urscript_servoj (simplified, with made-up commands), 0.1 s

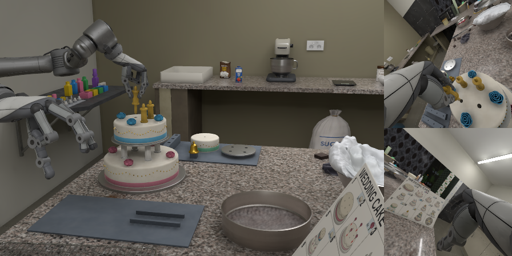R joints 76 97 -69 101 -142 55 -105, 686 -563 322, 49 -29 -82, 71 -41 57, 89, tips 10 -2 134, 26 103 135, 7 104 135, -11 44 71. L joints 78 49 -55 103 54 -102 83, 726 186 290, 0 0 -100, -93 -38 0, 9, tips 16 -36 134, 27 -61 136, 6 -61 135, -11 -46 60. Torso joints 732. Base. Camera 874 -1222 547, 3 96 -26, 100 -4 -1
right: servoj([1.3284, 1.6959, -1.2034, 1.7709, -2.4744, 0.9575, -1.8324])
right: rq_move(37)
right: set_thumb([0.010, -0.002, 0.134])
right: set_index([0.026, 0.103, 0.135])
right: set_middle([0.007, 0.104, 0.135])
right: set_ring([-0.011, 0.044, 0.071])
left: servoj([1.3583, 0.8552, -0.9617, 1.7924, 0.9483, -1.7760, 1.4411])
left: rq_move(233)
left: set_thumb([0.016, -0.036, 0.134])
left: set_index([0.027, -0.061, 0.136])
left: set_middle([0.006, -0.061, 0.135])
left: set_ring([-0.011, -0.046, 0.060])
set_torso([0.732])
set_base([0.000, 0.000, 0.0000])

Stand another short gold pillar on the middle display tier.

right: set_thumb([0.010, -0.001, 0.134])
left: rq_move(255)
left: set_thumb([0.017, -0.053, 0.128])
left: set_index([0.023, -0.048, 0.131])
left: set_middle([0.006, -0.055, 0.132])
set_base([0.000, 0.000, 0.0001])
